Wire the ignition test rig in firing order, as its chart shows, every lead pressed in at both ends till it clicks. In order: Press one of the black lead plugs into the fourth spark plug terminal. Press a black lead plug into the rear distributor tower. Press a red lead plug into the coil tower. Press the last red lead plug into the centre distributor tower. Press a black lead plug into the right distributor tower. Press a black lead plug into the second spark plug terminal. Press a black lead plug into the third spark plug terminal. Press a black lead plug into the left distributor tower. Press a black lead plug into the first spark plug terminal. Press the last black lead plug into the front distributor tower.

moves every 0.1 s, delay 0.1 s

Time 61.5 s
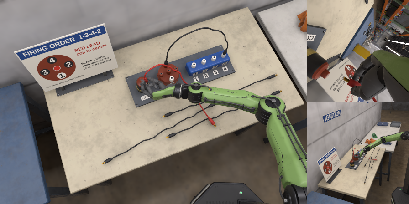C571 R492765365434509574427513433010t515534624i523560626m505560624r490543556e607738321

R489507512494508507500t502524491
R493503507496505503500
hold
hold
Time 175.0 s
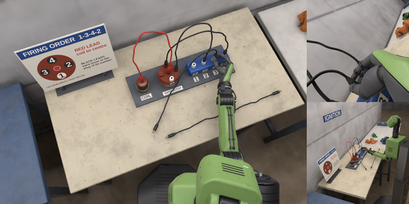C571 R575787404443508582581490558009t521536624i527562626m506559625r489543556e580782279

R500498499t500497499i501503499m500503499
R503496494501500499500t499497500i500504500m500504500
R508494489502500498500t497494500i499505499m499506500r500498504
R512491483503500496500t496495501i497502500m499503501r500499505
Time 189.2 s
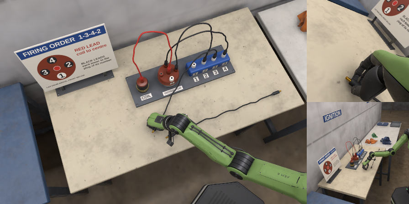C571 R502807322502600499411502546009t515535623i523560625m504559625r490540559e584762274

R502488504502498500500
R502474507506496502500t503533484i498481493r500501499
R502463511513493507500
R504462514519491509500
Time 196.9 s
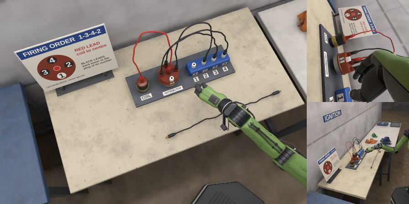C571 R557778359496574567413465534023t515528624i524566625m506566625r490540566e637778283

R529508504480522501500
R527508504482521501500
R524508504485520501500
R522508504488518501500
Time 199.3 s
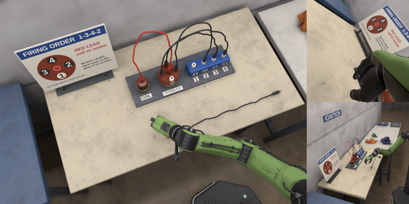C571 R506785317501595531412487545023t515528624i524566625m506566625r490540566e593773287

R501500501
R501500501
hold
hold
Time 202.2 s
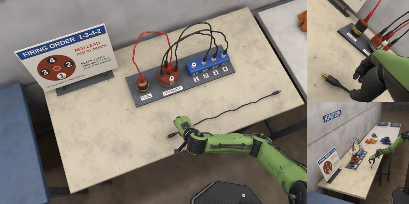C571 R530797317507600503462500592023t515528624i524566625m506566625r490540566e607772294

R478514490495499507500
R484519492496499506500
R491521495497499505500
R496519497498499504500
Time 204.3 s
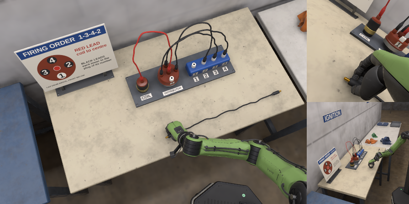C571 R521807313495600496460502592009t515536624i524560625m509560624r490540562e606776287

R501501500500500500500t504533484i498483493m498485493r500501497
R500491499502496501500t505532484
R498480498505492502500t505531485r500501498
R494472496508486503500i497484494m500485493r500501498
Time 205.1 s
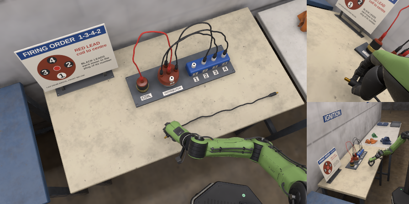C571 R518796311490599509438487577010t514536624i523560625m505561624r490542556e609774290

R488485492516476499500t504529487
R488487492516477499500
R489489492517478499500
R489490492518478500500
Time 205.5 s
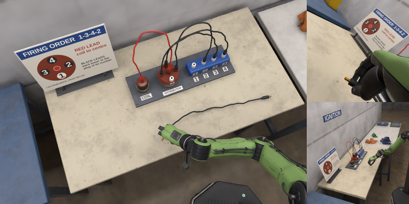C571 R512789309485595527416474548010t514535624i523560625m505560625r490543556e610774290

R490490492519478500500
R491492493519480499500
R491493493520480499500
R491493493521481499500
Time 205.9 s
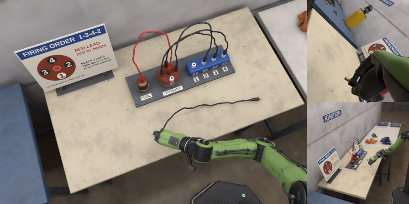C571 R508785307476586545406467513010t514535624i523560625m506560625r490543556e612775289

R492493493522481499500
R493494494523483500500
R493495494523483500500
R493496495524484500500
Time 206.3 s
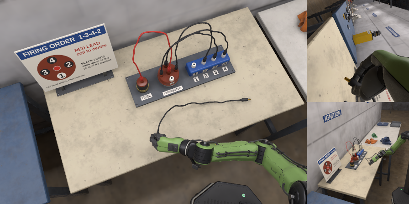C571 R504781305463570561407470478010t515535624i523560625m506560625r490543556e614776288

R494496495524485500500
R494496496525486500500
R495496496524488500500
R496497497523489500500
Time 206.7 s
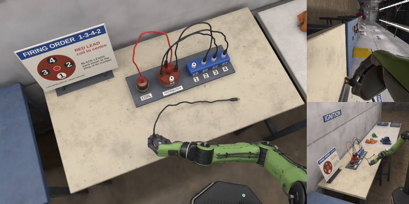C571 R501778304449547572415483451010t515535624i523560625m506560625r490543556e616777286

R497498498522490501500
R497498500520492501500
R498498500516494500500
R499499500510497500500
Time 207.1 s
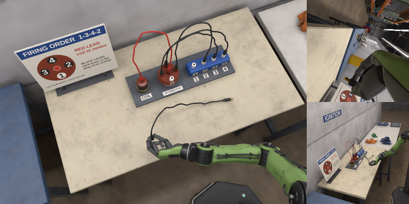C571 R499776303438523575423500436010t515535624i523560625m506560625r490543556e618778284

hold
hold
R500499500500500500500
B500500497
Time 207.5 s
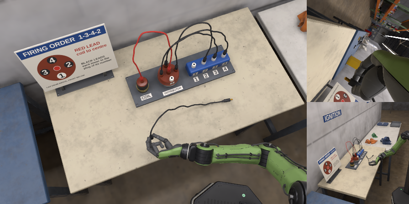C571 R498776303436517575425506435010t515535624i523560625m506560625r490543556e618778284

B500500486
B500500470
R502500501 B500500452
B500500439
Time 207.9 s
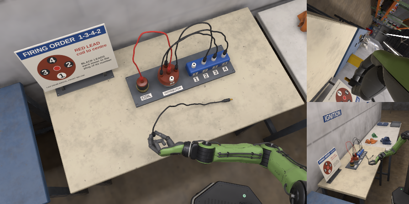C571 R502776308439516577422506437010t515535624i523560625m506560625r490543556e621778284

R502500501t503528487i498484494m500487494 B500500431
B500500428
R500500500 B500500429
B500500435
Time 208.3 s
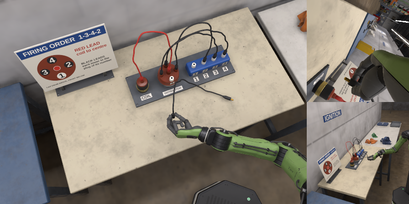C571 R525776329454517587412506453010t515535624i524560625m506560625r490543556e637778284

B500500446
Rt502527488i497486494 B500500461
R498499499 B500500478
hold
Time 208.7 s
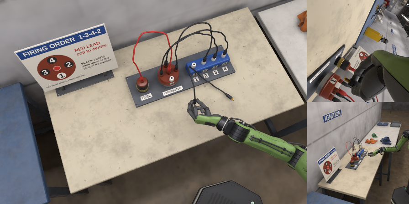C571 R547776343469517593406506467010t514535624i524560625m506560625r490543556e651777281

R497499499
Rt504528487
hold
hold
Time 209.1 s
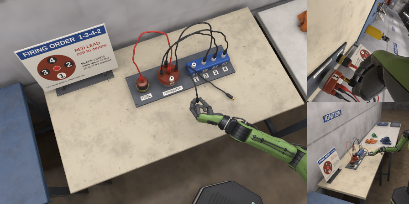C571 R548776344470517594405506469010t514535624i523560625m506560625r490543556e652778280

R501498512503500500500t504529487i498485494m499486493
R502495524507499500500
R503494536509499500500
R503494543509499501500
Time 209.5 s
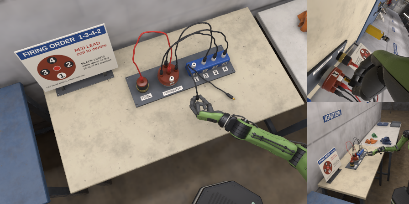C571 R549775348469513594405508468010t514535624i524559625m507560625r490543556e652776284

R502494549509500502500
R502495552507502503500
R500498553504504504500
R498501552501506505500
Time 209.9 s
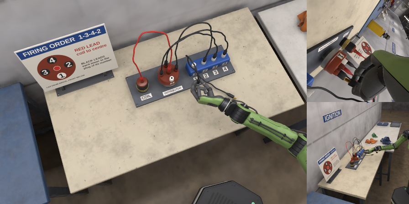C571 R550772368470501595405509470010t514535624i524559625m507561625r490543556e651770293

R496504547498508505500
R495506540496508504500
R495507532495508503500
R496507523495507501500
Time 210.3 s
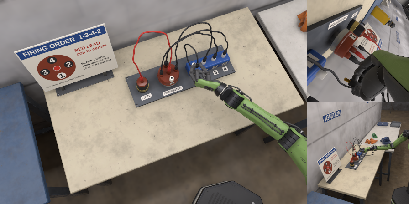C571 R550773387479500598402502479010t514535624i524559625m507561625r490543556e640768299

R497504513496504501500
Rt505529487
hold
hold
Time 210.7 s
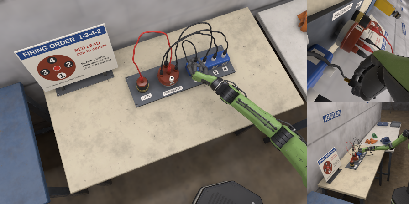C571 R549776394485505599401499485010t514535624i524559625m507560625r490543556e633768300

hold
hold
hold
hold
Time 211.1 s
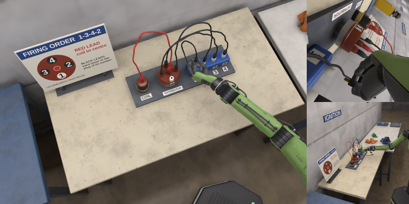C571 R549775394485505599401500485010t514535624i524559625m507560625r490543556e634768300

R501506502502498504500
R501511504503496507500
R501514503502496506500
R500511501501498503500
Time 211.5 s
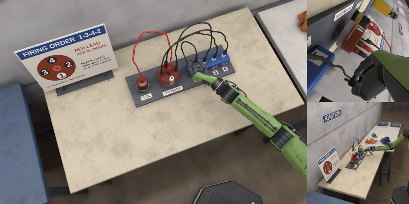C571 R549778394482502598402495482010t514535624i524559625m507560625r490543556e633768300

R500510500
R500507500
R500506500
R500505500
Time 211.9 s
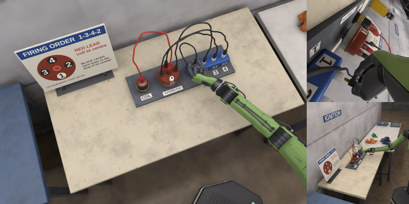C571 R549782395480501598402493480010t514535624i524559625m507560625r490543556e631768299

R500504500t506529487
R500503500
hold
hold
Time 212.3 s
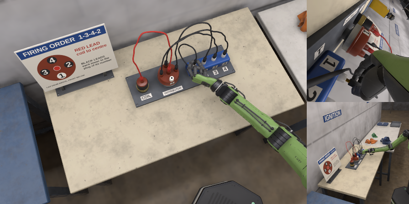C571 R549783395480501598402493480010t514535624i524559625m507560625r490543556e631768299

hold
hold
R500504500
R501508500500500501500t507536482i496482492m499482491
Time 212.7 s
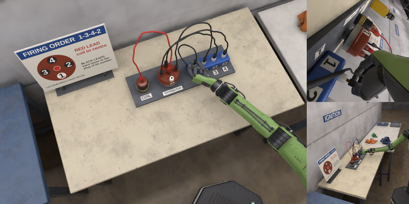C571 R550783395480501598402493480010t514535624i524559625m507560625r490543556e631768299

R501510500t507537481i496481492m498481490
R501512501t508538480i497479491m497480490
R501513501
R501515501
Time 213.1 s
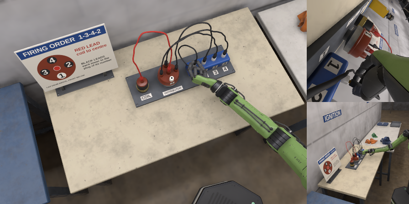C571 R550785395480500598402492480009t512535624i523559625m502560624r490543556e630769299

R503518502
R505520502t511539479m499480489
Rt509540479i493484493m499481491
R505518503
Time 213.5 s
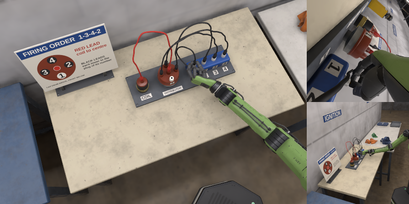C571 R549786394479498598403491479008t510535624i527557624m504560625r490543556e628768299

hold
hold
Ri497482492
R504512502t509526489i498488495m495487494
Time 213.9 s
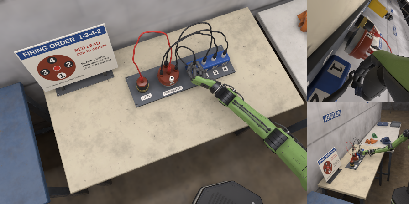C571 R549787394479498598403490479008t507537623i523558625m511560625r490543556e627769299

R502505501499500499500t502506498i499497499m499497499
R501500500500499500500t500499500i499501500m501501500
R500498500t500498500i500502500m502502500
R500496499499501498500t500497500i500503500m501503500
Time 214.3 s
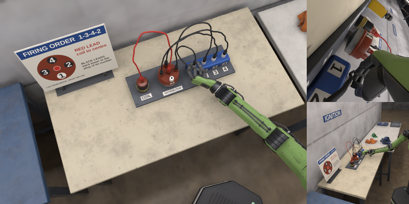C571 R549787394479499598403490479011t506535623i524560625m510562625r490543556e628769299

R499492500497504492500t501494500i500505500m500504499r500500501
R499490501495506489500t505495501i500505500m498502500r500499505
R500493501496505492500t506497501i500502500m497500500r500499505
Rt506499500r500499505
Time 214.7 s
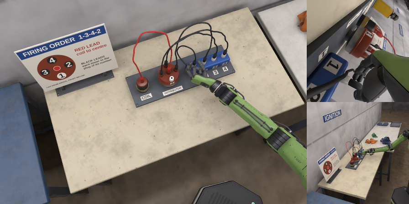C571 R549785395484504599401498484021t508529624i524565625m510566625r490542558e630769299

R500500500500500500500t504500500m498499500r500499505
Rm498500500r500499504
Rr500499503
Rt501504500i500496500m499495500
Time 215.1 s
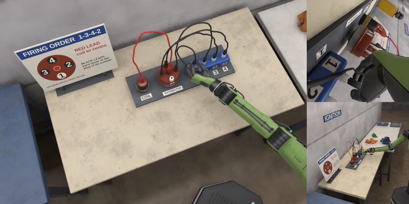C571 R549784395485506599401500485021t514529624i524565625m507565625r490541565e630769299

hold
Rt500504500i500496500m500495500
Rt500503500i500495500m500501499
Rt501500500i500499500m500498499
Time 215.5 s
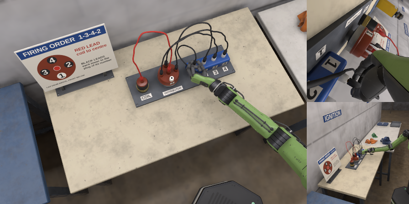C571 R549784395485506599401500485014t515532624i524561625m506561626r490540566e630769299

R501500500t502516495i498493497m499491496r500500498
Rt504530487i497485494m499484493r500500497
Rt505537480i497481491m499481490r500500497
Rr500500497
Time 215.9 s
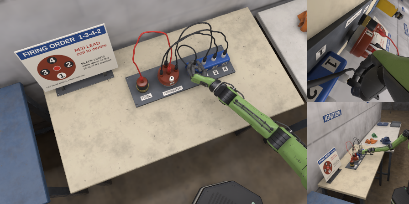C571 R549784395485506599401500485009t516535624i524560625m506559625r490540564e630769299

Rt504536481i496480492m499481491r500500497
Rm499481490r500500497
Rm498480490r500500497
hold
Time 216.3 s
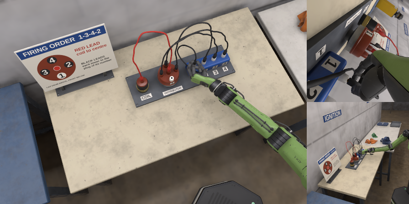C571 R549784395485506599401500485008t515536623i524560625m502558624r490540560e630769299

R500501500i496480491m502482491r500501498
R500502500
R501504500499499503500
R502506501498498507500m498482490r500501499
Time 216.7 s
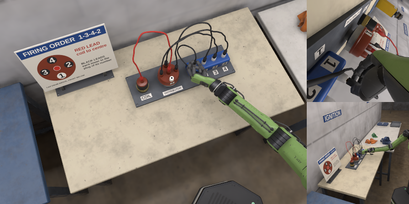C571 R549784395485506599401499485008t517535624i525559625m507558625r490541558e630769299

R503509501498498506500
R502512501
R502515501499500500500r499501499
R503519501
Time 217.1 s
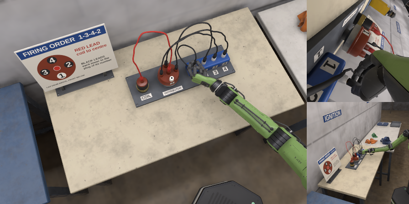C571 R549784395482504598402492482008t515536623i525559625m507559625r490542557e630768299

R503521501
R504520501
R504521502
hold
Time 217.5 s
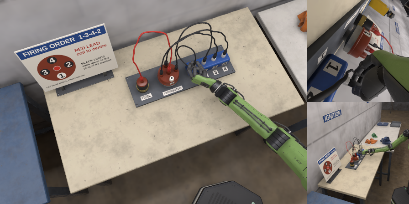C571 R549786395481503598402491482008t512536623i525559625m508560625r489543556e629768299

R504517502
hold
Rt508533484i496484493m497482491
R503510501498501498500t504516495i498493498m498491497
R501502500499500499500t500499500i501500500m501500500
R501498500500499500500t501498500i501501500m501501500
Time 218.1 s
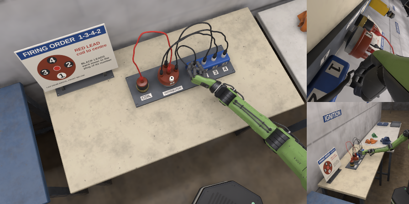C571 R549787394481504598402491482009t510535623i523559625m506560625r489543556e629769299

R501497500t501498500i501503500m501503500
R501495495501499500500t501497499i500503499m501503499
R502493489503497500500t502494500i500506500m500505499r500499503
R505490481504494500500t503495501i499504501m499503500r500499505
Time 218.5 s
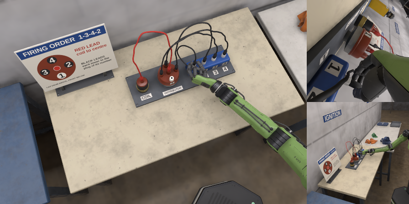C571 R550786394480503598402491481015t510532623i525562625m508564626r489543556e631769299

R508488474503493500500t503497501r501499505
R512485466498493498500i499500500r501499506
R516483460493494496500t502500501m499499500
R518483457486498494500r500499504
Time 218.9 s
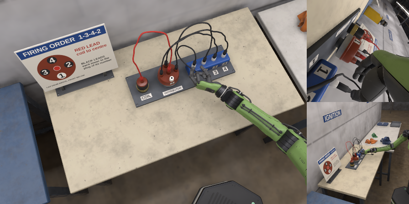C571 R552781384472502596404493472024t514528624i524566626m507567625r490541562e643770297

R519486458479505494500t501500500
R518489463476512496500
R516492469476516499500
R515494474477518502500
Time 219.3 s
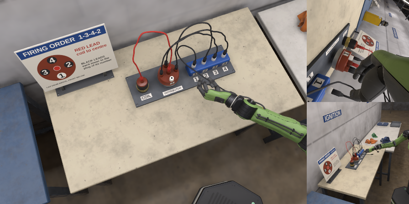C571 R560776367477528593403493478023t515528624i524566625m506566625r490540566e660764297

R514495478478520504500
R514496480479520506500
R513497481480521507500
R513497483481521508500
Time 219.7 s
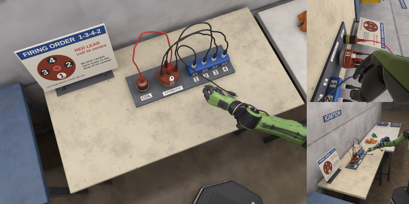C571 R566775357499556583401485508023t515527624i524566625m506566625r490540566e660764297

R513497484482521508500
R513498485483522509500
R513499485484522509500
R512498486485521508500
